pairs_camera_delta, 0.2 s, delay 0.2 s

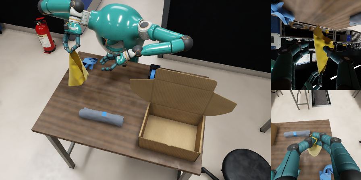R -352 -212 1170, -21 96 17, -96 -24 15, 0, tips 0 -5 143, 12 -2 142, -12 4 144. L -201 -155 1367, -92 35 17, 19 79 -58, 39, tips 0 29 146, 12 -28 147, -12 -27 147. Base. Camera 1184, 1 -60 -80

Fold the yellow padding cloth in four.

R: position x=+2 y=+2 z=-2 rotation rx=+0.1 ry=-9.0 rz=-12.2 thumb thumb_x=+0 thumb_y=+19 thumb_z=-12 index index_x=+0 index_y=-9 index_z=-5 middle middle_x=+0 middle_y=-15 middle_z=-7 | L: position x=+4 y=-4 z=-10 rotation rx=+0.0 ry=+0.8 rz=+1.2 grip=-1 thumb thumb_x=+0 thumb_y=-1 thumb_z=+0 index index_x=+0 index_y=+1 index_z=+0 middle middle_x=+0 middle_y=+0 middle_z=+0
